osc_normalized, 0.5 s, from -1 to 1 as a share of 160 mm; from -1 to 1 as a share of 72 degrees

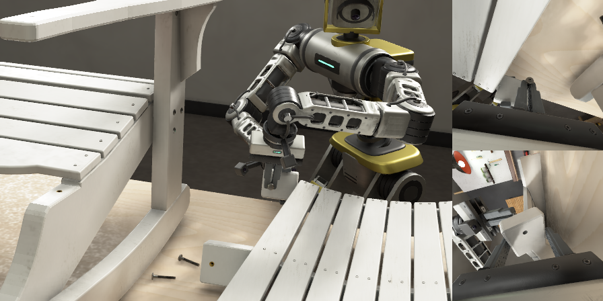R 422 317 103, 34 94 0, 0 0 -100, 70. L 478 350 135, -7 -30 -95, 88 -46 8, 5. Camera 1214 1590 810, -42 -82 -39, -90 44 2

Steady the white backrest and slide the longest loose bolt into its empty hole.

[0.000, 0.000, 0.000, 0.000, 0.000, 0.000, -0.09, -0.033, -0.058, -0.023, 0.000, 0.000, 0.000, 1.00]
